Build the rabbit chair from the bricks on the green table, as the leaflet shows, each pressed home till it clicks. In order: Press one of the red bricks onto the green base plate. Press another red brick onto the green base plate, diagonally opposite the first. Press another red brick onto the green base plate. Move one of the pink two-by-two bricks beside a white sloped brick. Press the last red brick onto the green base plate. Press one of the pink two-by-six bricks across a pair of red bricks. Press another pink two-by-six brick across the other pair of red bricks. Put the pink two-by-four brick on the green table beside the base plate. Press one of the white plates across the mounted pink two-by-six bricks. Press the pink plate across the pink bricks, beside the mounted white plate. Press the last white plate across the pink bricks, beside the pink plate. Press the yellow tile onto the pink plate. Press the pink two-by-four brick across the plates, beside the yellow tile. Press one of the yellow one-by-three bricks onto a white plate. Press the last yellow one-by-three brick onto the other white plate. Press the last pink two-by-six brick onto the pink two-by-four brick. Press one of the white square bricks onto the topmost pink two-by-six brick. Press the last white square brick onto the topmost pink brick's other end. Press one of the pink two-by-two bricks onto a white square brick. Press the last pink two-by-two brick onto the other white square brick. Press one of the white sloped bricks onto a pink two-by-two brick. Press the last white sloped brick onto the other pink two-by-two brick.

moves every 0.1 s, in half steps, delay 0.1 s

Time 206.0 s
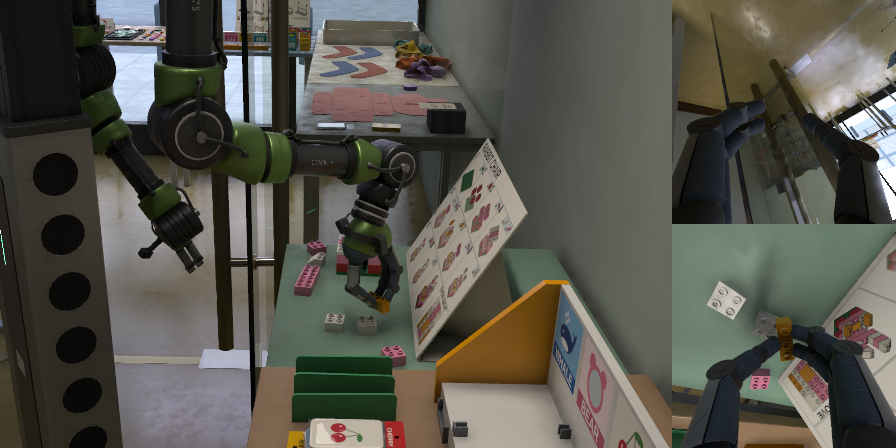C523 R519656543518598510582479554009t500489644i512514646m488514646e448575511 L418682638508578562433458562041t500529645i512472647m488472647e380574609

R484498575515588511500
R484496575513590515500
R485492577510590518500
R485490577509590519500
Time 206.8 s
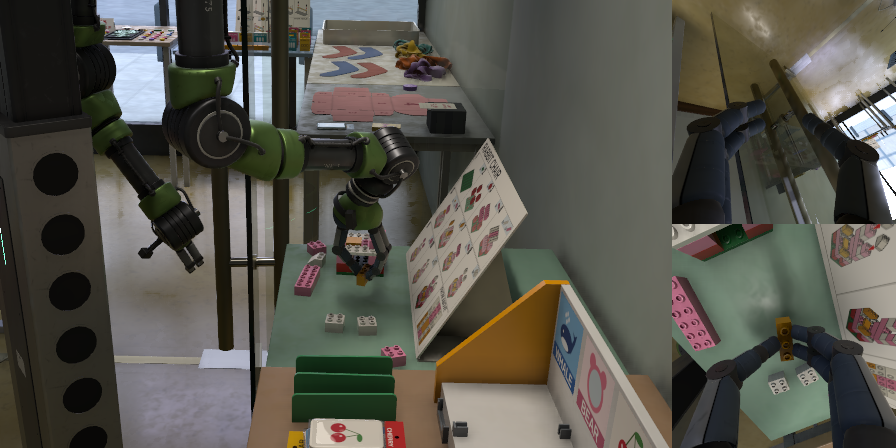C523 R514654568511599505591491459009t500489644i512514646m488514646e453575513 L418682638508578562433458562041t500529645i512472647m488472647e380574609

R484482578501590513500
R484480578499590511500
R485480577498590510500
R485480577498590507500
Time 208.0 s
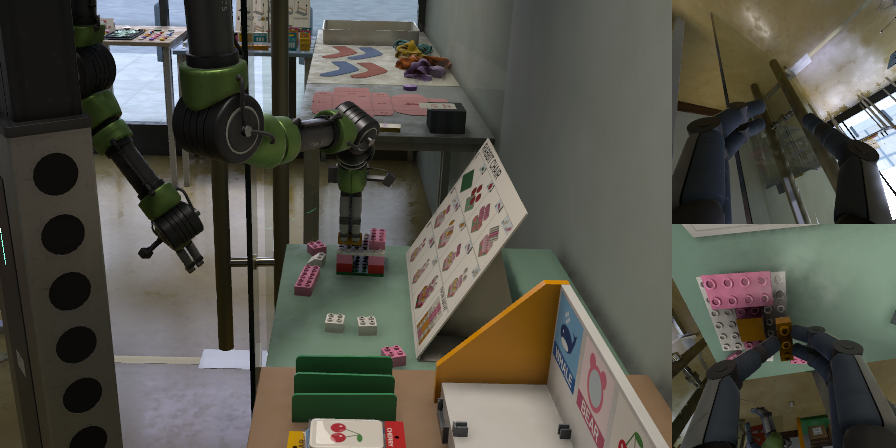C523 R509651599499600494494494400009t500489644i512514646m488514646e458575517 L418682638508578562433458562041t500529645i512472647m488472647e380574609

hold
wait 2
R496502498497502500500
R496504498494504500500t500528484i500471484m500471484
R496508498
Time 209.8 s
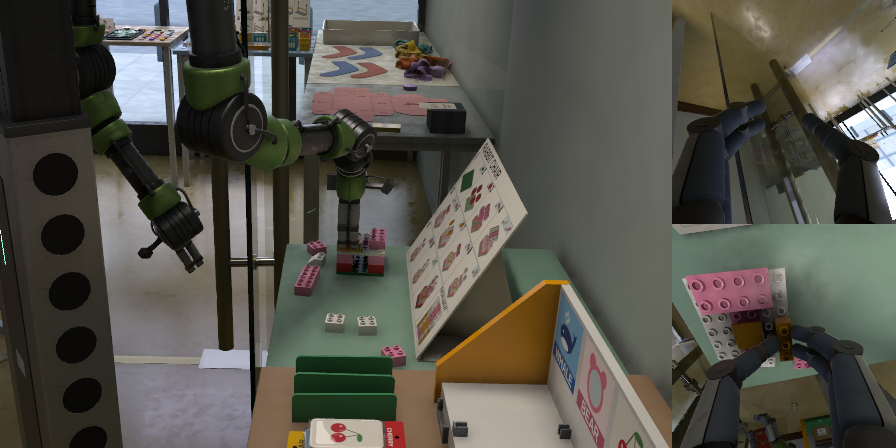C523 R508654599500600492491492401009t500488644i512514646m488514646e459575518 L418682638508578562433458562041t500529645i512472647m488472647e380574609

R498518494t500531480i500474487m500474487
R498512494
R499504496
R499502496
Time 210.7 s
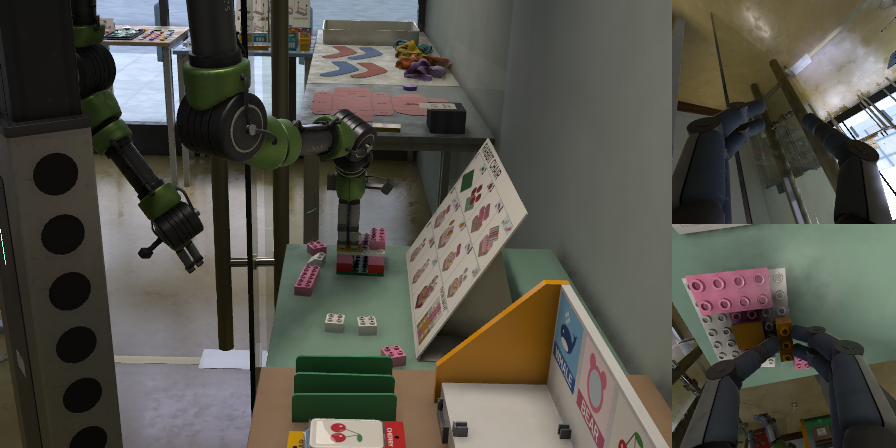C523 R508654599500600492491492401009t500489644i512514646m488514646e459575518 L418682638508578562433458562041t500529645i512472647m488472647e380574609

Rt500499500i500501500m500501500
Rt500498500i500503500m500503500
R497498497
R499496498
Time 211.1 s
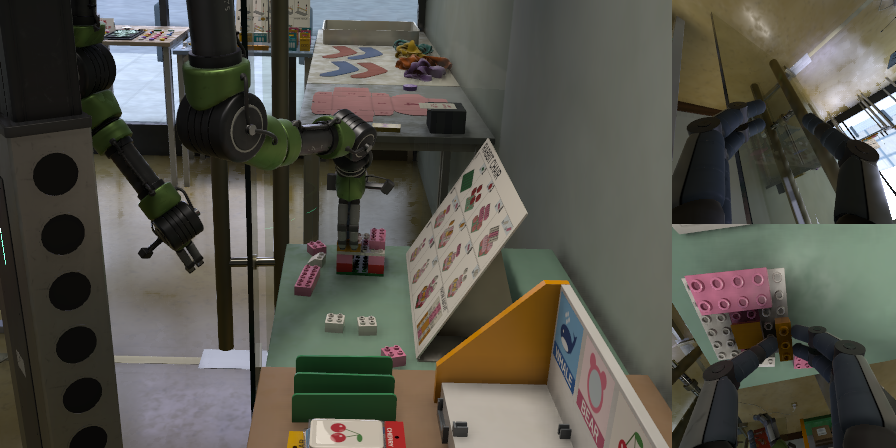C523 R508654599499600492491492401014t500485644i512517646m488517646e458575518 L418682638508578562433458562041t500529645i512472647m488472647e380574609

R500484497
R502472496
R504462486
R509460474500498503500t500497500i500502500m500502500
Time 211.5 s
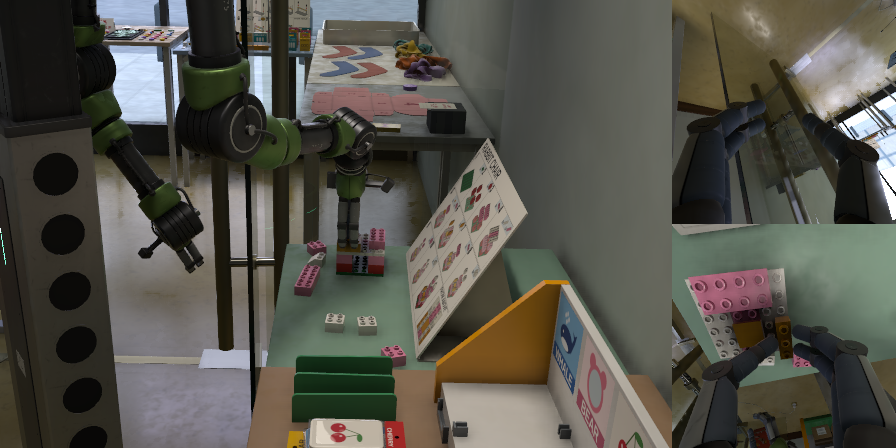C523 R508652599499600492491492401015t500485644i512517646m488517646e458575517 L418682638508578562433458562041t500529645i512472647m488472647e380574609

R520456447501496504500t500496501
R532454421502494506500t500495501i500502500m500502500
R545450391504494507500t500496501
R554452367502492509500
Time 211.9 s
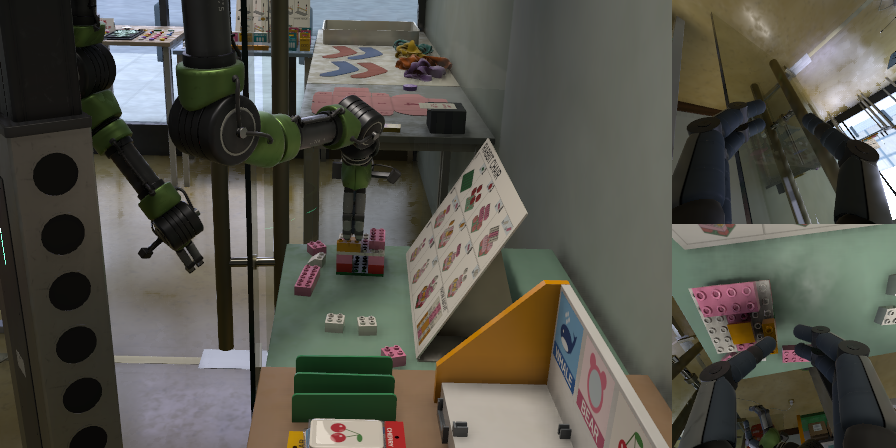C523 R512645590497600493494492400021t500481645i512519646m488519646e454575513 L418682638508578562433458562041t500529645i512472647m488472647e380574609

R559452352504492510500
R559456346504492510500
R558460342504492507500
R557462341504494505500
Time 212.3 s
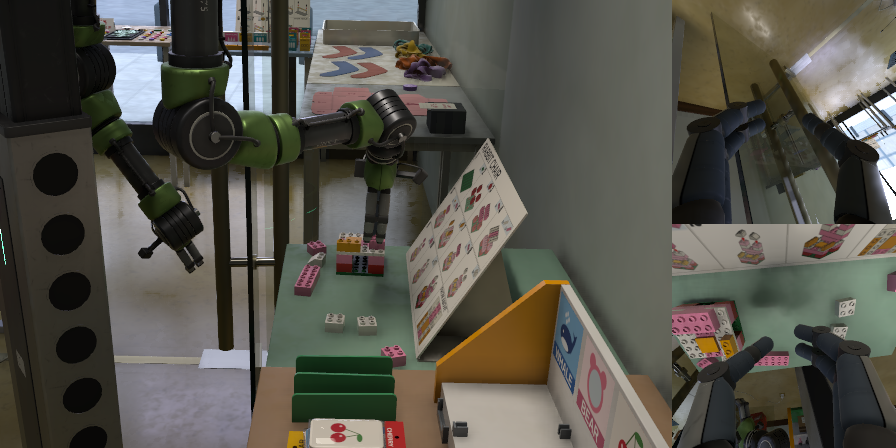C523 R520638571493600495497495400023t500479645i512520646m488520646e450575511 L418682638508578562433458562041t500529645i512472647m488472647e380574609

R556466339504494505500
R554470338504496502500
R553476336506498500500
R553480336506500498500
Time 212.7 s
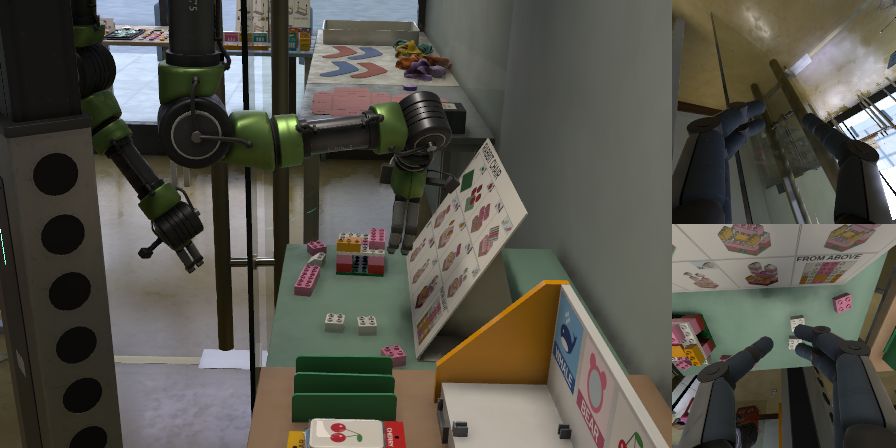C523 R529633545490600498501498400023t500479645i512520646m488520646e450575513 L418682638508578562433458562041t500529645i512472647m488472647e380574609

R554488338506500498500
R557496343505502496500
R561506358505502496500
R563516375505504496500
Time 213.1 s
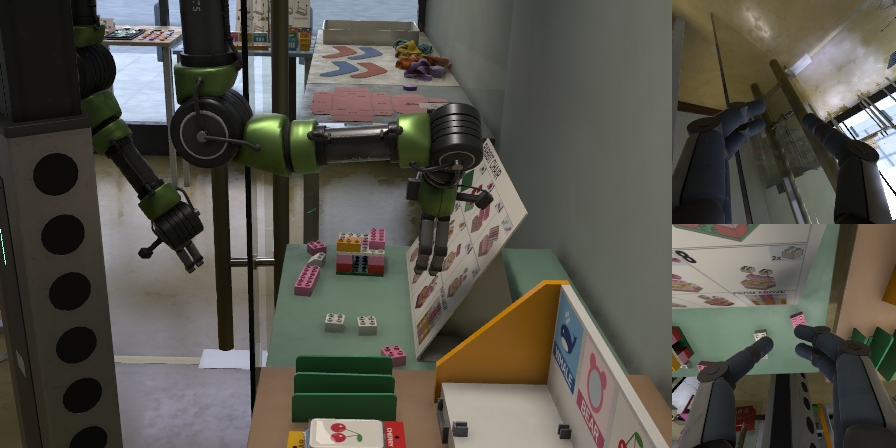C523 R538630520492600503501503400023t500479645i512520646m488520646e457575514 L418682638508578562433458562041t500529645i512472647m488472647e380574609

R568524395503504497500
R568532414502504499500
R569538434500504500500
R573544449500504500500
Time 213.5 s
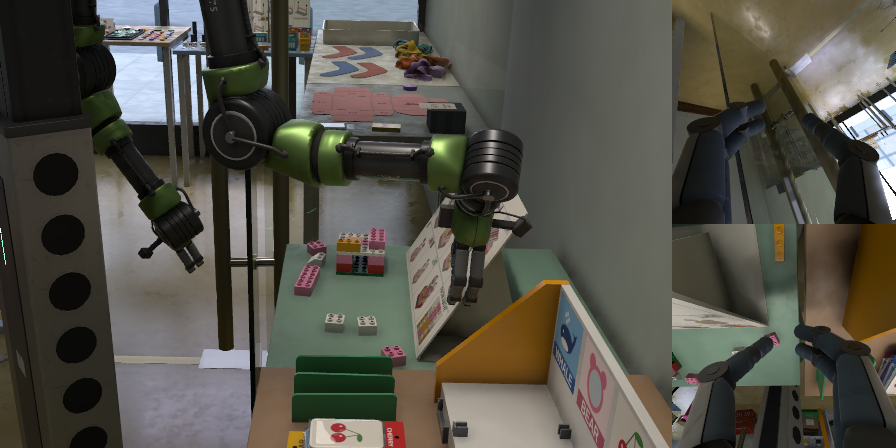C523 R548634502493600506499506400023t500479645i512520646m488520646e470574509 L418682638508578562433458562041t500529645i512472647m488472647e380574609

R576552468498504501500
R578556482498504501500
R571560499497504500500
R563558511
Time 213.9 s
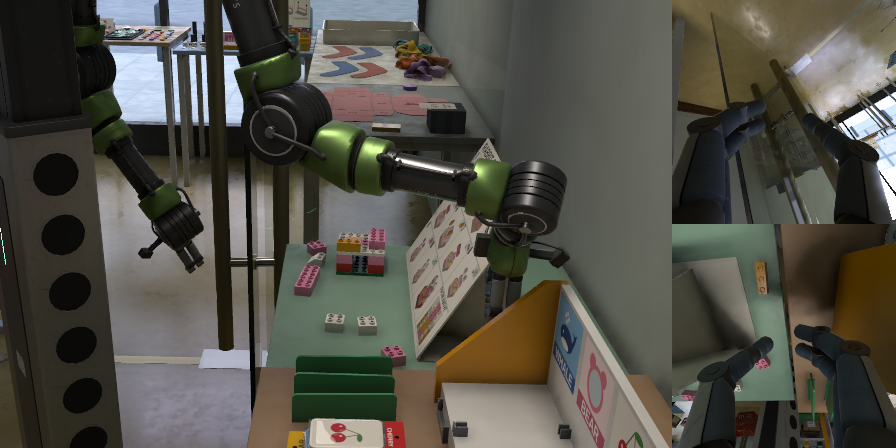C523 R561642495492600506496506400023t500479645i512520646m488520646e485570504 L418682638508578562433458562041t500529645i512472647m488472647e380574609

R551558524496504495500
R540558534493502492500
R528558544492502488500
R520558547491502487500
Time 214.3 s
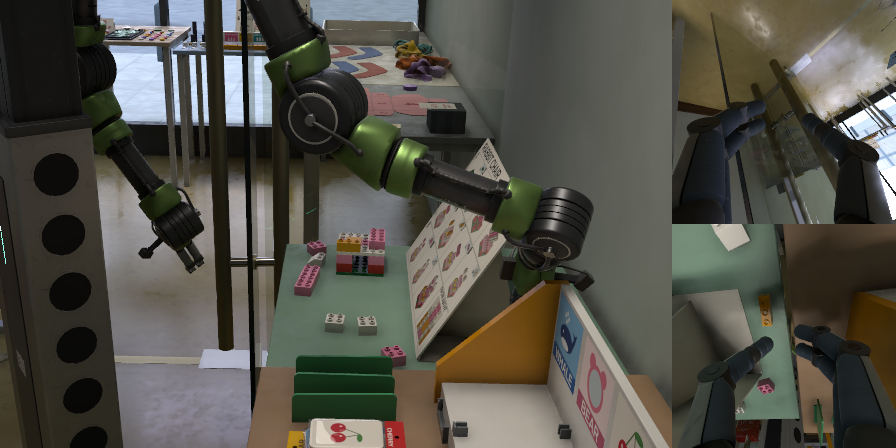C523 R570652498493600504495504400023t500479645i512520646m488520646e496565502 L418682638508578562433458562041t500529645i512472647m488472647e380574609

R509548537492502488500
R503538524
R499522511
hold
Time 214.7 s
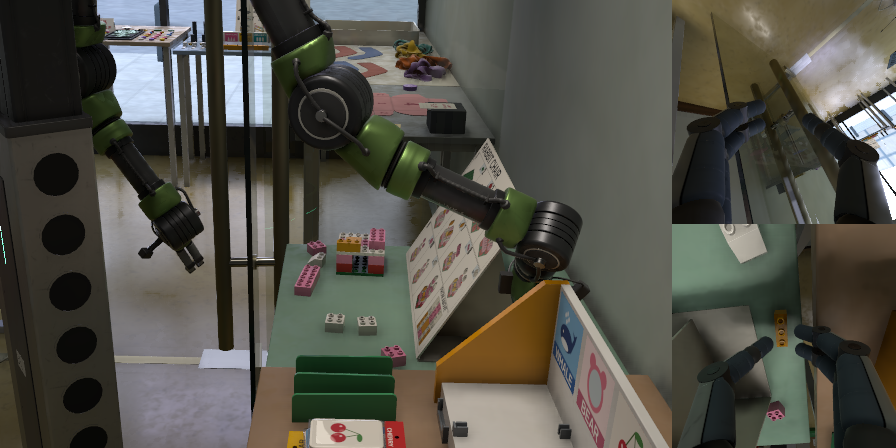C523 R573660504499600500494500400023t500479645i512520646m488520646e498565504 L418682638508578562433458562041t500529645i512472647m488472647e380574609

hold
hold
hold
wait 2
R497496500
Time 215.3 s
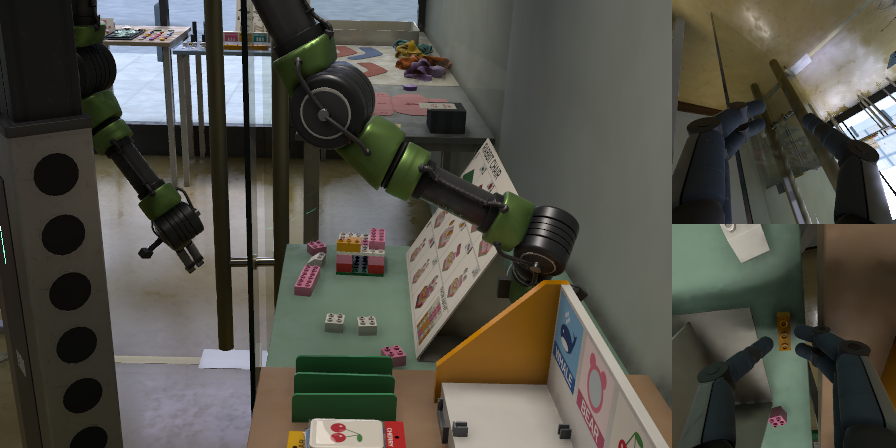C523 R573662504500600500494500400023t500479645i512520646m488520646e498564504 L418682638508578562433458562041t500529645i512472647m488472647e380574609

hold
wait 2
R498502501502504499500
R500506500502508499500
R499512498500508500500
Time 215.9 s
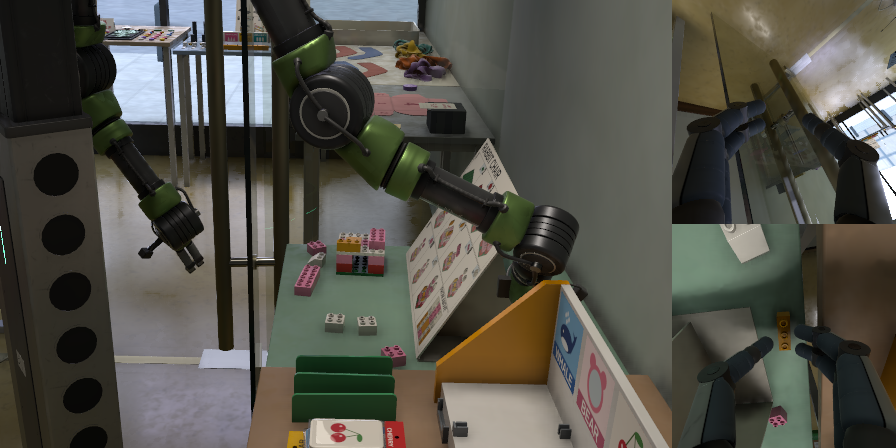C523 R573662505500600500492500400023t500479645i512520646m488520646e498564504 L418682638508578562433458562041t500529645i512472647m488472647e380574609

R499514498500506500500
R497518500
R497522500
R497520500i500503501
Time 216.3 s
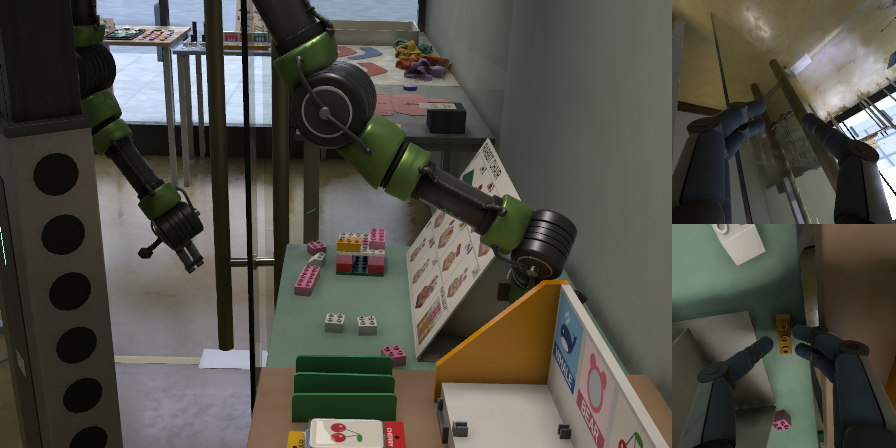C523 R573664505500600500490500401021t500479645i512517646m488519646e499564504 L418682638508578562433458562041t500529645i512472647m488472647e380574609

R499514496i500505502m500502501
Rt500503501i500504502m500497501
Rt500504500i500503501
R496504495t500504500m500495500
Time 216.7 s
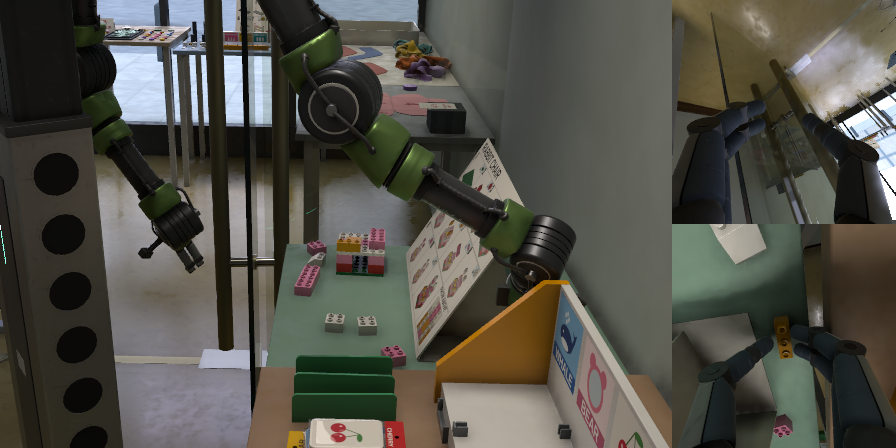C523 R573666505500600499490499401017t500481646i512514646m488517647e501563504 L418682638508578562433458562041t500529645i512472647m488472647e380574609

Rt500505500m500494500
Rt500505500m500494500
Rt500501499i500502501m500499499
Rt500513494i500493498m500490495
Rt500524487i500483493m500480490
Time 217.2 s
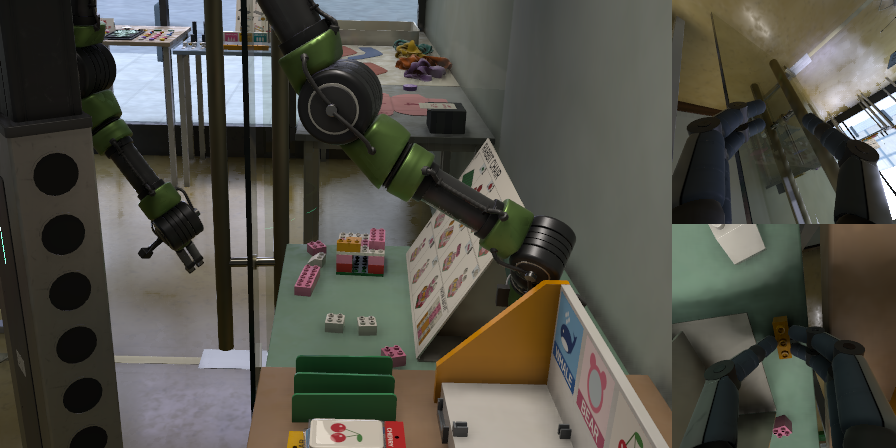C523 R573666505500600499490499401013t500484646i512513645m488514647e501563504 L418682638508578562433458562041t500529645i512472647m488472647e380574609

R497502497t500532480i500477489m500473486
Rt500531481
Ri500478489
Rt500529483
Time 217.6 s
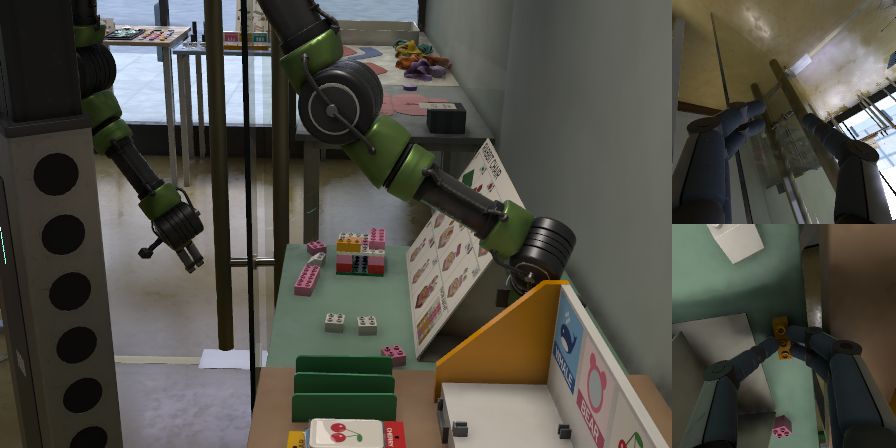C523 R573666505500600500490500401008t500487643i512511645m488512646e501563504 L418682638508578562433458562041t500529645i512472647m488472647e380574609

Rt500527485
Rt500521489i500484492m500480490
hold
R496500501t500522488i500482491m500480490
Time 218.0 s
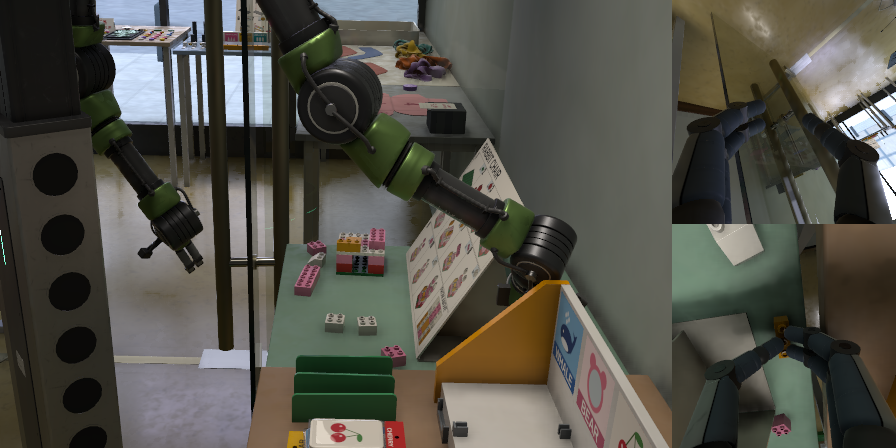C523 R574665504500600500490500401001t500491641i512509644m488509645e501563503 L418682638508578562433458562041t500529645i512472647m488472647e380574609

R494486500
R492466491503500503500t500523487i500481490m500478489
R487444479505500506500
R475418463509500508500t500522486i500479488m500476487
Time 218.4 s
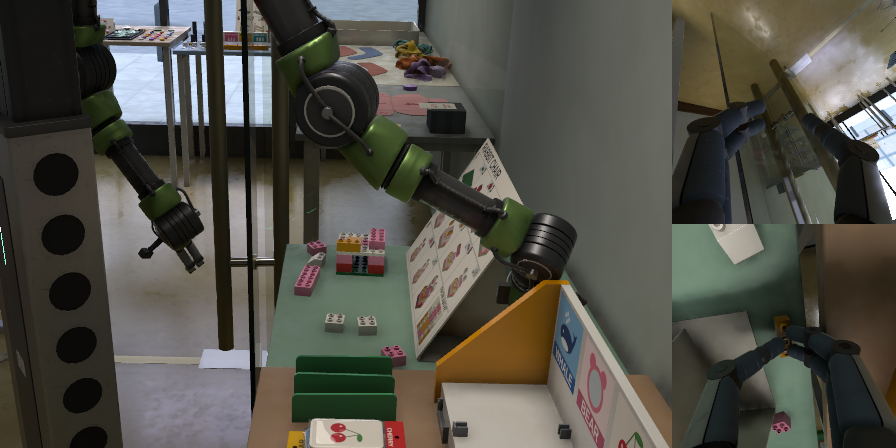C523 R573664504500600500490500401000t500493641i512510645m488510646e499564504 L418682638508578562433458562041t500529645i512472647m488472647e380574609

R452400449512498511500t500516490i500484491m500482490
R426388453514496509500t500514492i500485493m500484492
R405388471t500488509i500505505m500504505
R420416491505496503500t500489509i500505505
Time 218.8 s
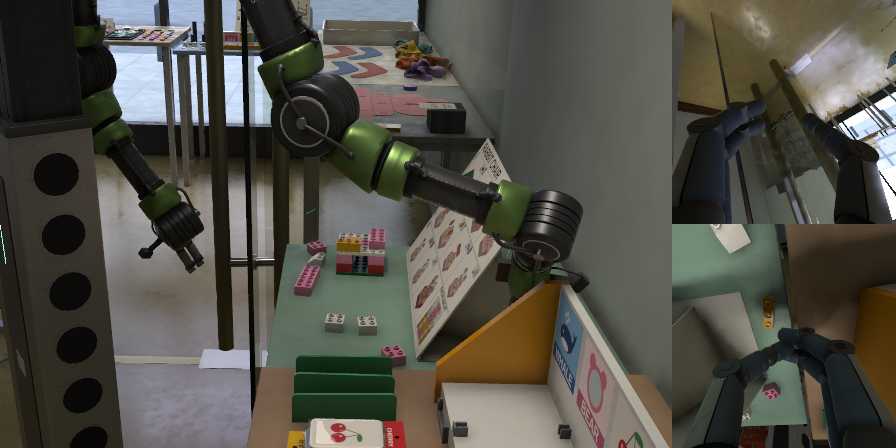C523 R566647497495600507491506401000t500502637i512502642m488501642e487569503 L418682638508578562433458562041t500529645i512472647m488472647e380574609

R449452502t500491508i500503504m500503504
Rt500496504i500499501
Rt500501500m500497499
Rt500516491i500487494m500486493
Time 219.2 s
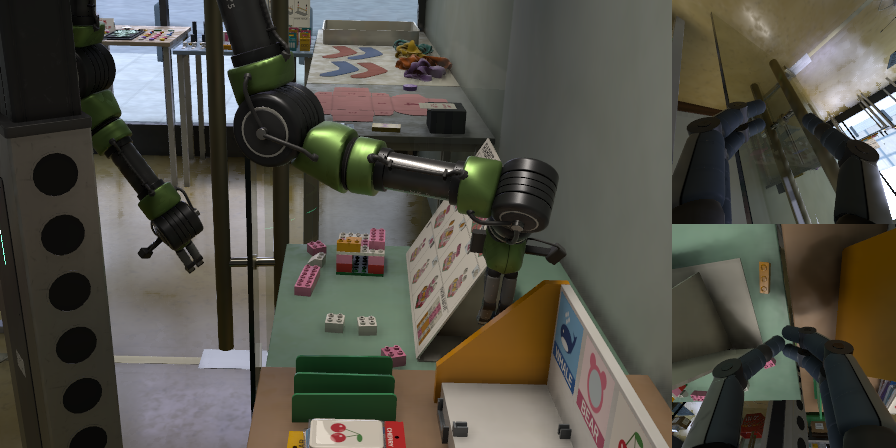C523 R558639497494599508492508401000t500492645i512506646m488505647e480571505 L418682638508578562433458562041t500529645i512472647m488472647e380574609

R499500498500500500500t500525484i500480489m500479488
R506502498497502497500t500518489i500486492m500486492
R517508493493504495500t500500498i500502499m500502498
R539522490492510494500t500484503i500516502m500517502
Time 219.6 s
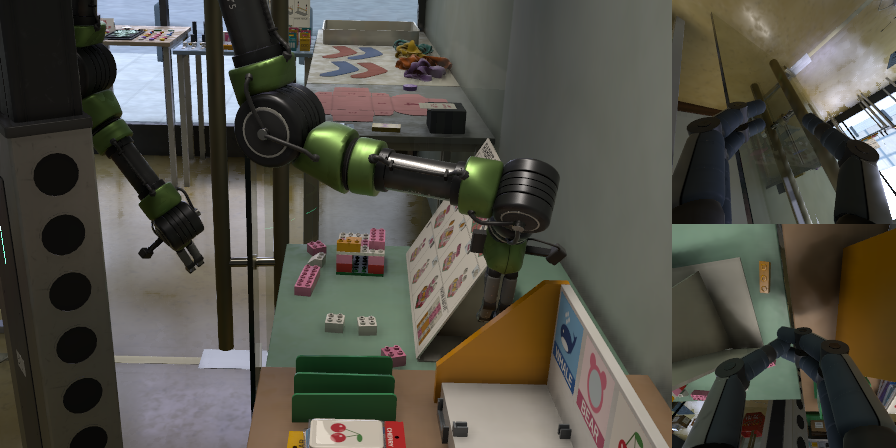C523 R558640496494600508492507401000t500498642i512501644m488501645e480571505 L418682638508578562433458562041t500529645i512472647m488472647e380574609

R562538488491516492500t500480503i500519502m500519502
R574558502492520494500
R575574522497522497500i500509501
R554580543497520497500t500498501i500503500m500503500
